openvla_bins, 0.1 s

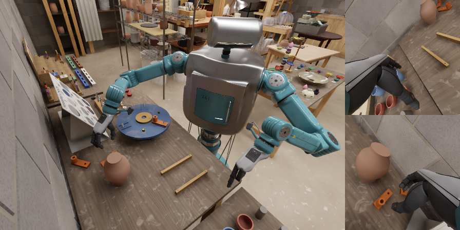R -301 121 795, -2 81 59, -59 47 -66, 48, tips 15 15 124, 23 79 125, 7 79 126. L 250 229 655, -3 79 61, 77 -37 52, 72, tips 15 12 123, 16 -106 124, 6 -44 74. Base. Camera 706, 3 -79 -61

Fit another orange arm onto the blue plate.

110 132 126 129 137 134 131 128 128 128 128 128 128 128 128 128 128 128 128 128 128 128 191 128 128 128 128 128 128 128 128 128 128 128 128
